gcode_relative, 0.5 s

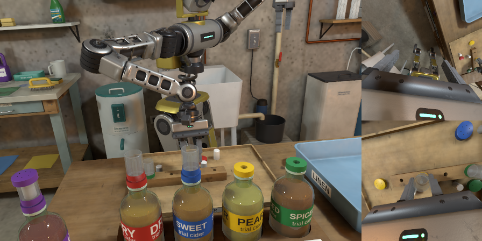R 295 -426 84, 21 -21 -96, -72 -69 0, 35. L 383 128 427, 0 0 -100, 0 -100 0, 110. Base. Camera 717 -1050 529, -55 74 -38, 82 57 -5

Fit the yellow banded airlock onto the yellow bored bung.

T1 G91 G1 X40.7 Y-26.7 Z82.1 A0.0 B0.0 C1.4 S19.8
